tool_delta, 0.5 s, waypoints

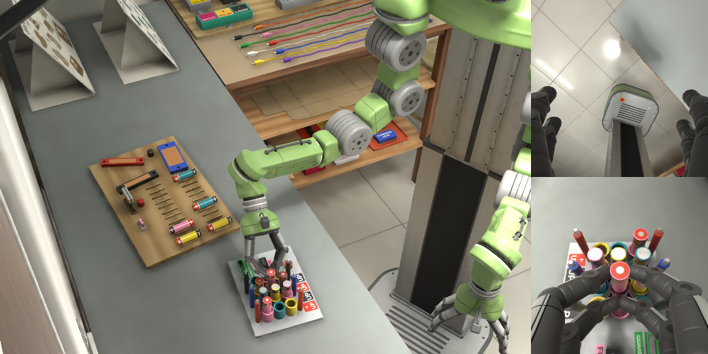R -5 1322 1040, 20 72 -66, -95 -2 -31, 15, tips 18 -14 147, 18 16 147, -18 5 144, -18 -7 144. L 419 1255 820, 0 100 0, -93 0 36, 126, tips 18 74 147, 18 -74 147, -18 -74 147, -18 74 147. Base. Camera 1415, -1 70 72, 100 1 0

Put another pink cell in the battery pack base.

R496500504500500500485t500502499i500496499m500499500r500501500 L500500500 B500500500
